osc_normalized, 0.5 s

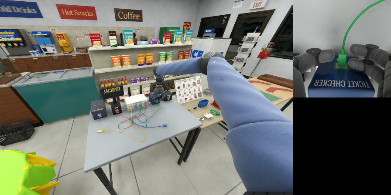R 956 -356 55, -4 2 -100, -16 99 2, 26, tips 0 -25 159, 15 23 160, -15 23 160. Base. Head -14 33. Camera 146 -28 686, 81 -20 -55, -24 -97 0

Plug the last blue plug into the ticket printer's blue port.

[-0.283, 0.017, 0.260, -0.025, -0.270, -0.324, 0.65, 0.000, 0.010, -0.001, 0.000, 0.000, 0.000, 0.000, 0.000, 0.000, 0.000, 0.000, 0.000, 0.000, 0.000]
